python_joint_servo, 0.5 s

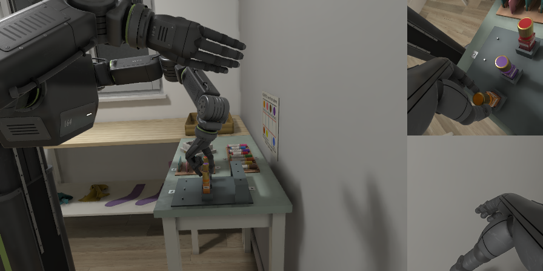R joints 60 71 -33 134 -132 72 -32, 522 -241 434, 72 66 -20, 60 -74 -29, 81, tips 13 -10 103, 18 89 104, 3 90 105, -11 90 102, -24 88 86. L joints 97 6 -119 79 119 -78 -137, 473 5 90, 28 -10 -96, 90 -32 30, 14, tips 16 -21 104, 13 -57 105, 5 -38 53, -8 -34 47, -18 -34 44. Torso joints 710. Base. Camera 508 -695 398, -4 96 -27, 100 3 -6
right.servo_j([1.054, 1.231, -0.568, 2.336, -2.306, 1.261, -0.562])
right.gripper.move(0.081)
right.move_thumb(0.013, -0.010, 0.103)
right.move_index(0.018, 0.089, 0.104)
right.move_middle(0.003, 0.090, 0.105)
right.move_ring(-0.011, 0.090, 0.102)
right.move_little(-0.024, 0.088, 0.086)
left.servo_j([1.701, 0.098, -2.080, 1.371, 2.076, -1.360, -2.384])
left.gripper.move(0.014)
left.move_thumb(0.016, -0.021, 0.104)
left.move_index(0.013, -0.057, 0.105)
left.move_middle(0.005, -0.038, 0.053)
left.move_ring(-0.008, -0.034, 0.047)
left.move_little(-0.018, -0.034, 0.044)
torso.move(0.710)
base.move(0.000, 0.000, 0.000)

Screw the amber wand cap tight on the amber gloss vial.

right.servo_j([1.055, 1.230, -0.568, 2.335, -2.305, 1.262, -0.562])
left.servo_j([1.937, 0.402, -2.121, 1.854, 2.018, -0.840, -1.577])
left.gripper.move(0.041)
left.move_thumb(0.013, -0.003, 0.104)
left.move_index(0.013, -0.077, 0.105)
left.move_middle(0.005, -0.037, 0.062)
left.move_ring(-0.008, -0.034, 0.052)
left.move_little(-0.018, -0.033, 0.049)
